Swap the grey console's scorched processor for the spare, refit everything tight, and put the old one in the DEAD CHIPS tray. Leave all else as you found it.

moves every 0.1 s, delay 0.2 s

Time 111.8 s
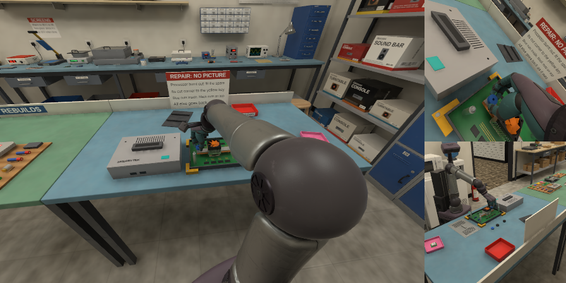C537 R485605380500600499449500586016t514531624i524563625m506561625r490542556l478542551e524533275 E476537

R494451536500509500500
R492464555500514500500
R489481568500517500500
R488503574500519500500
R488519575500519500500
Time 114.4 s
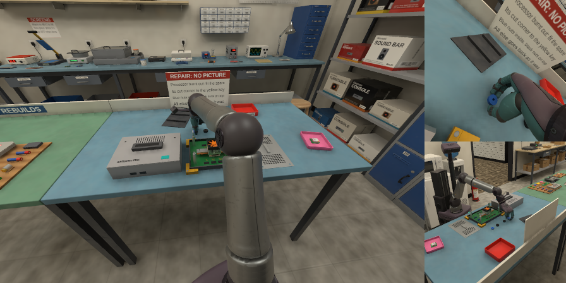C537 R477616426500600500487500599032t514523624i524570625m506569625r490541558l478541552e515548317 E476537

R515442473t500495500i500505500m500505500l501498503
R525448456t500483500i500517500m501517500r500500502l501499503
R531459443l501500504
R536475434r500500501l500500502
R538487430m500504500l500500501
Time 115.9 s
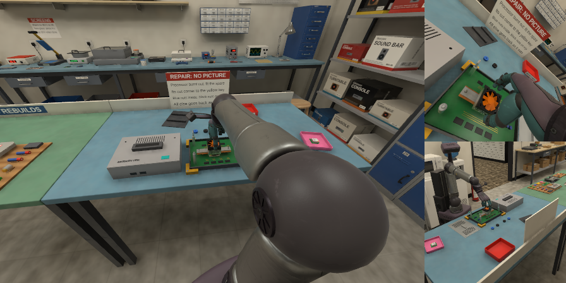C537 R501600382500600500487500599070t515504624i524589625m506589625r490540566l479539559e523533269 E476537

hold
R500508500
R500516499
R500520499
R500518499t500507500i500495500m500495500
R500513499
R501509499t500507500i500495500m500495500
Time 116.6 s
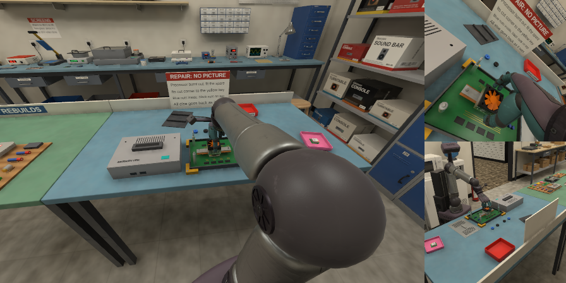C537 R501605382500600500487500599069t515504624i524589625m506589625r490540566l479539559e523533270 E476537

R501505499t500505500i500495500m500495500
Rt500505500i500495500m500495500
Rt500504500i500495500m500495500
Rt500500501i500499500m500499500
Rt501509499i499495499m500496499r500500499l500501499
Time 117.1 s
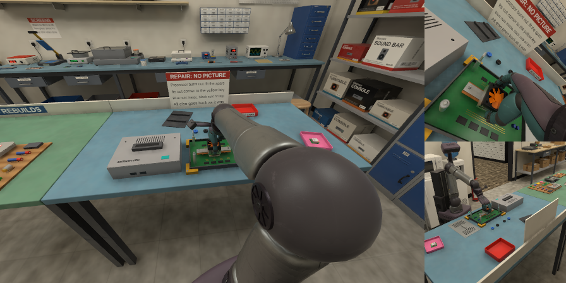C537 R501608382500600500487500599053t515513624i524581625m506581625r490540566l479539559e523533271 E476537

Rt501520497i499491499m500492498r500500497l500500498
Rt502527494i499487498m499488497l501500497
Rt502525495r500500497l501501497
Rt502526494i499485498m499486497r500500497l501501497
Rt502526495m500486497r500500497
Rr500500497l500500498
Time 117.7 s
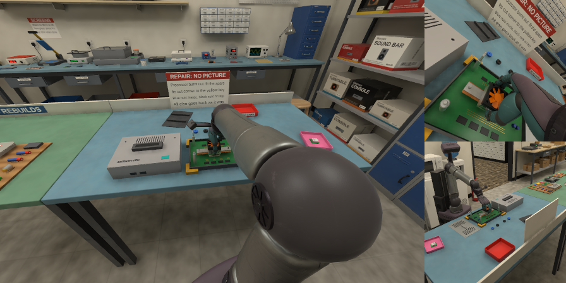C537 R501608382500600500487500599050t515515624i524580625m506580625r490540562l479540556e523533271 E476537

R500499500r500500497l500500498
R500496500
R500492500r500501498l500501498
R500488500
R501484499
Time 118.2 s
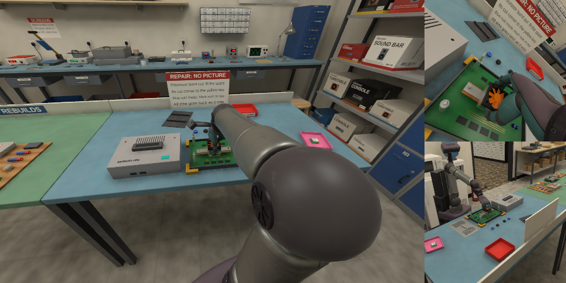C537 R501607382500600500487500599050t515515624i524580625m506580625r491540558l479540553e523533271 E476537

R501482499i499486498r499501499l500501499
R501480499
R501484500
Rr500501499
hold
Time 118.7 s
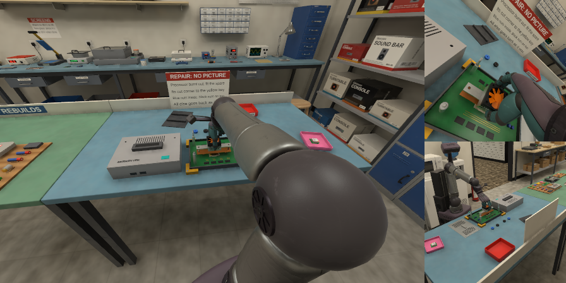C537 R501601382500600500487500599050t515514624i524580625m507580625r490542557l478542551e523533269 E476537

hold
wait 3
R504483503
R510468510
R522457523
R534459536
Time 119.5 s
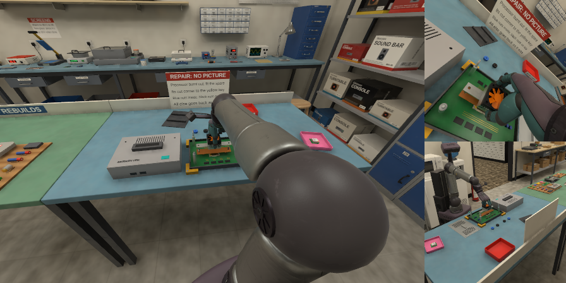C537 R501598383500600500487500599050t515514624i524580625m507580625r490542556l478542551e523533270 E476537

R544470547
R550481554
R553493557
R554501558
R554510557
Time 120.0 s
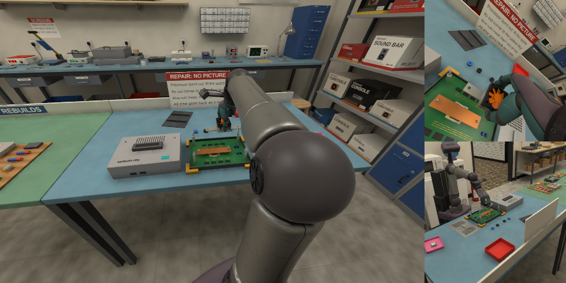C537 R515586398500600500487500599050t515514624i524580625m507580625r490542556l478542551e525535285 E476537

R553515556e524522559
R551522554
R550527553
R547534550
R543539546
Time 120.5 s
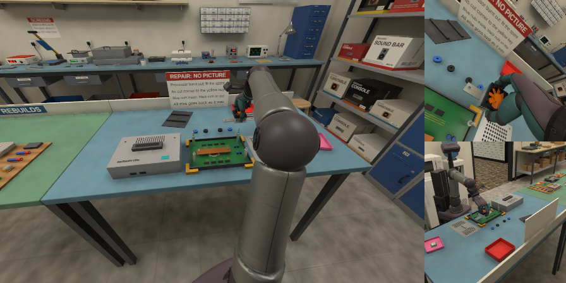C537 R535590421500600499487501599050t515514624i524580625m507580625r490542556l478542551e533543308 E476537

R534541536
R526540527
R516535516
R509530508
R503523503
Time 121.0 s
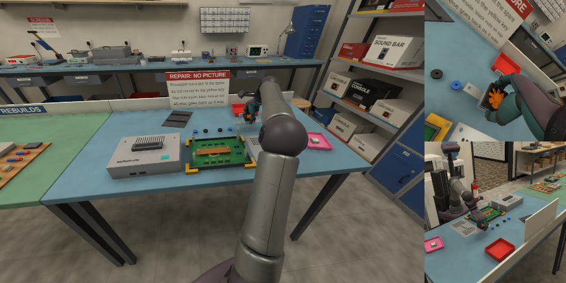C537 R550606436500600500487500599050t515514624i524580625m507580625r490542556l478542551e541554323 E476537

R500518500
hold
R500505499
hold
hold
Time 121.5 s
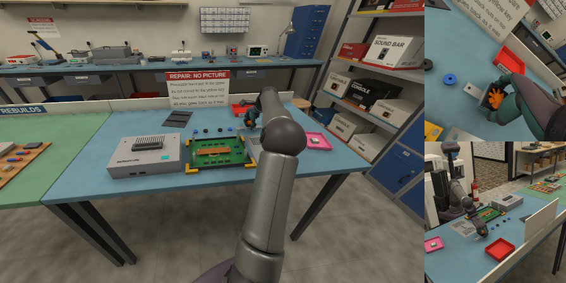C537 R551614438500600500487500599050t515514624i524580625m507580625r490542556l478542551e542555325 E476537

Rt501521496i499490499m500491498
Rt500507500i500497500m500497500
Rt500499500i500501500m500501500
R499499499t500497500i500503500m500503500
Rt500495500i500505500m500505500
R499497499t500489500i500511500m500511500r500500503l501498502
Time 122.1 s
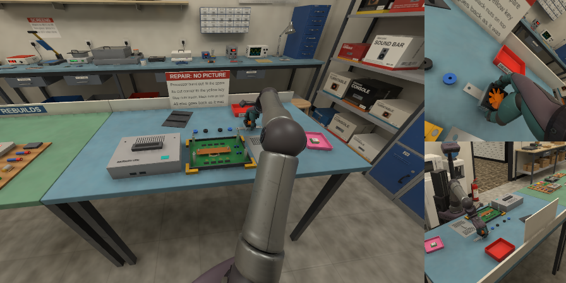C537 R551614438500600500487500599053t515513625i524581625m507581625r490542556l478542551e542555325 E476537

R500490499t500491500i500507500m500506500r500499504l500498505
R500481498t500495500r500498507l500499504
R500474498t501500500i499499500r500500504l500499503
R500473498t500501500r500500503l500500502
R500479499r500500502
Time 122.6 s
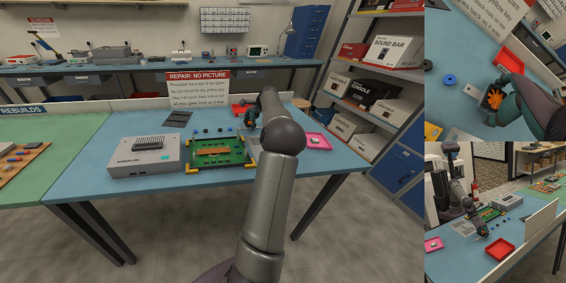C537 R551611438500600500487500599072t515503625i524590625m507590625r490541562l478540555e541555324 E476537

Rl500500502
Rr500500502
R500498499r500500502l501500502
hold
Rr500499501
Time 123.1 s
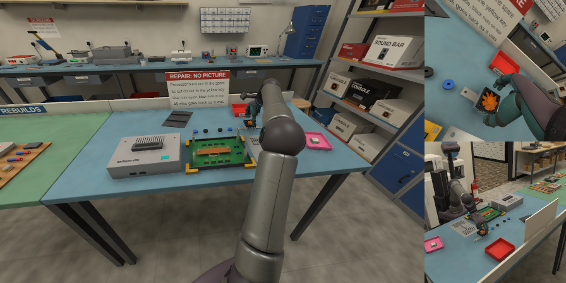C537 R551605438500600500487500599070t515504624i523589625m507589625r490541565l478539558e541555324 E476537

hold
Rl500499501
hold
R499498498
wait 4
Ri500501500m499499500
Rt500497500i498505500m499488498
Rt500491500i495511500m498469483
Rt500486499i493514499m499458461
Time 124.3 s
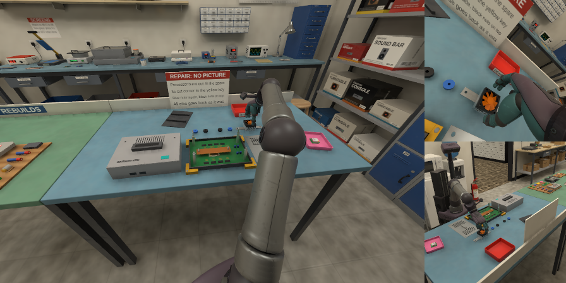C537 R551605438500600500487500599070t515503625i523591625m506587625r490540566l479539560e541555324 E476537

Rt500487498i494511498m501469455
Rm501485468
hold
Rm500499495
hold
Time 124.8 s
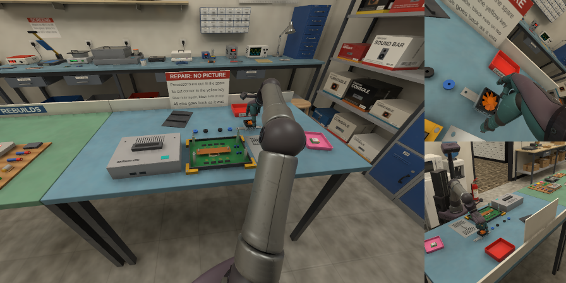C537 R551605438500600500487500599071t515488623i516605624m506544577r490540566l479539560e541555324 E476537

R500498499
R496486495
R491470490t500506502i499494502
R480459477t500516501i499482499
R469458464t500517498i499484499
R458465453i500489495
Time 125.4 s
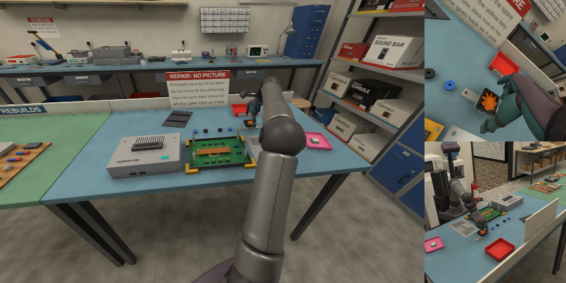C537 R550600437500600500487500599068t515490624i515603625m506544574r490540566l479539560e539553322 E476537

R452474446t500509491i501488483
R449483443t501511485
R448490442t502510494i501497499l500500499
R448497441t500500497i500502499l500501500
R448503441t499500499i500499499
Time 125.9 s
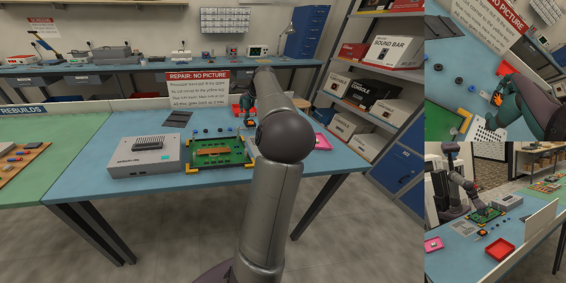C537 R533589419500600500487500599032t516513613i516578609m506544574r490540566l479539560e530539301 E476537

R449509441t499506497i501491493m500500498r500500498l501501499
R449515442t499499498i500500497m501500500r499500500l501500500
R451524445t500501500i500499500r499500500
R454533448t501498496i500504499m500500501r500500501
R464542458i500501499
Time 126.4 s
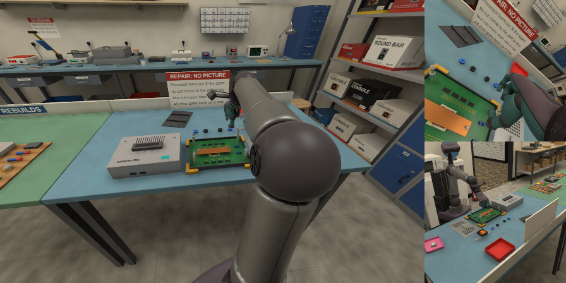C537 R511592394500600500487500599030t515515611i516577608m507543574r490540566l479539559e524534279 E476537

R475547470
R486538483t500500499
R493524492
hold
hold
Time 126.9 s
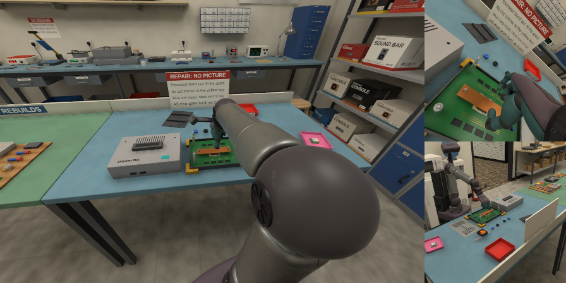C537 R501607383500600500487500599030t516516607i516578607m506544574r490540566l479539560e523533271 E476537

hold
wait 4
R502500500
hold
hold
hold
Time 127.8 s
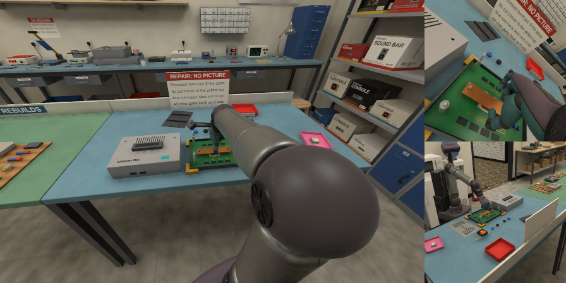C537 R501608382500600500487500599030t516516607i516578607m506544574r490540566l479539560e523533271 E476537

hold
R501508499
R501515499
R501520499500501500500
R501518500t500505499i500495500
R501513499
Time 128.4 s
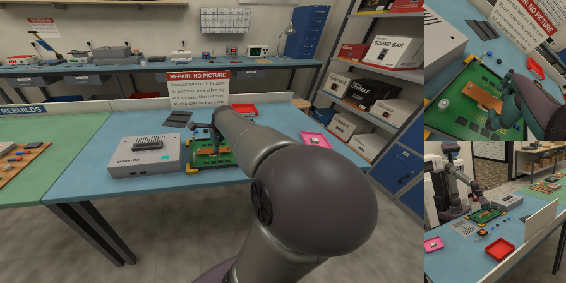C537 R501611382500600500487500599030t516516607i516578607m506544574r490540566l479539560e523533273 E476537

R501509499i501495500
R500505499t501503500i501495500
Ri501495500
Rt500502500i500495500
Rt500502500i500495500
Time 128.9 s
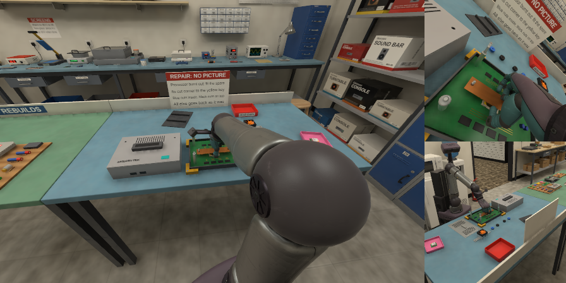C537 R501616382500600500488500599021t517521606i517571608m506544574r490540566l479539560e523533274 E476537

Rt500499500i500499500
Rt500502500i500498499m500500499r500500499l500500499
Rt501505499i501496498m500500497r500500497l500500497
Rt500506498i501494497
Rm500500497r500500497
Rt500506499i501493498m500500497r500500497l501501498
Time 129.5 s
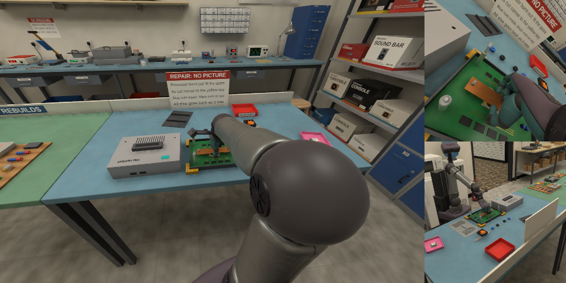C537 R501616382500600500488500599017t517524606i517568607m506544572r490540564l479539557e523533274 E476537

Rm500500497l501501498
Rt500504499i501494499m500500497r500500497l501501498
Rt500503499i500496499m500500497l500500498
R501501500
R501498500r500502499l500500499
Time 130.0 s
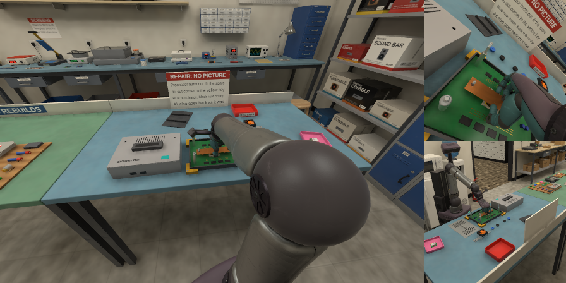C537 R501615382500600500488500599016t517524606i517567607m506544567r490540560l479540554e523533274 E476537

R501495500
R501492500
R501489500
R500487500
R500486500
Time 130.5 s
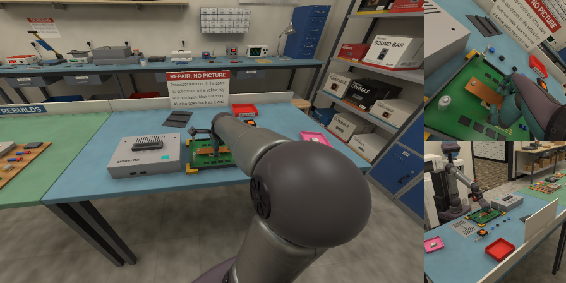C537 R501614382500600500488500599016t517525607i517568608m506544566r490542559l479540553e523533273 E476537

R500482500
R501480499
R501483499
R501489499
hold
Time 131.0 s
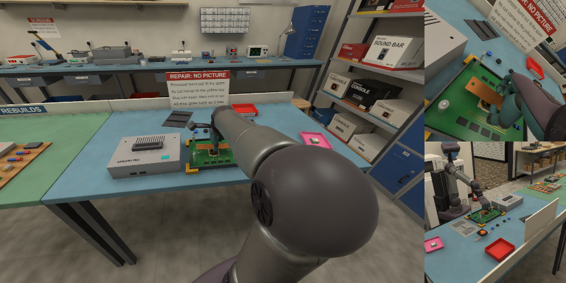C537 R501608382500600500488500599016t517525607i517568608m506544566r490542559l479540553e523533271 E476537

hold
hold
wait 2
R513489501500509500500
R526478503500518499500
R545469506500532499500
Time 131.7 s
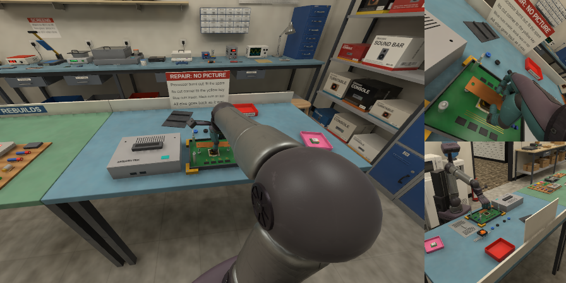C537 R502606382500600500489500599016t517525607i517568608m506544566r490542559l479540553e523533271 E476537

R559467508500542499500
R569469510499549499500
R574473510499553498500
R576480510499554498500
R577487510499555498500
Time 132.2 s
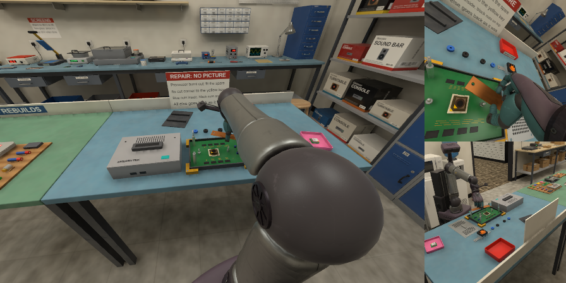C537 R526594386501600498547501588016t517525607i517568608m506544566r490542559l479540553e523533272 E476537

R577497511499554499500
R576509511498554499500
R569527510498549499500e510511555
R560542508498542499500
R543550505499531499500
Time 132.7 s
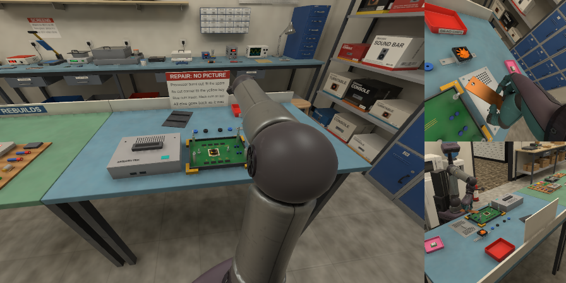C537 R554596390500600496593502536016t517525607i517568608m506544566r490542559l479540553e525536289 E476537

R528550502499520499500
R514543500
R506535499
R502527499
R501519499
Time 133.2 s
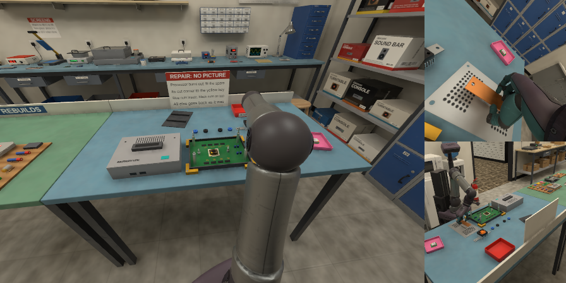C537 R563613391500600495599501514016t517525607i517568608m506544566r490542559l479540553e527539302 E476537

R500512499
hold
hold
R500500499
hold
